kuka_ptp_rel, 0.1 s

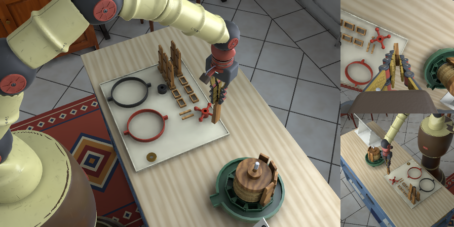R joints 10 36 21 76 0 46 -20, 692 -126 206, 0 0 -100, 18 -98 0, 8. Torso joints 382. Base. Camera 126 -645 1163, 34 48 -81, 78 -62 -5

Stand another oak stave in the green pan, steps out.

PTP_REL {A1 2.17, A2 -0.04, A3 -0.10, A4 -0.19, A5 -0.71, A6 0.37, A7 5.39}
GRIP(0.0)
